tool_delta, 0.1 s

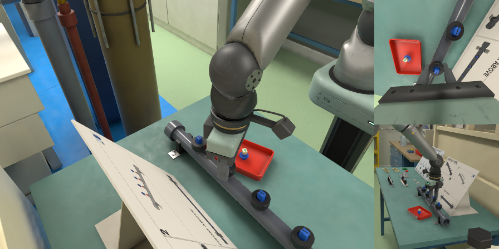R 61 437 345, 0 100 0, -42 0 -91, 33. Camera 515, -3 68 73, 100 4 0

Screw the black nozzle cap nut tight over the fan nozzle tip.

R500500502500500555467
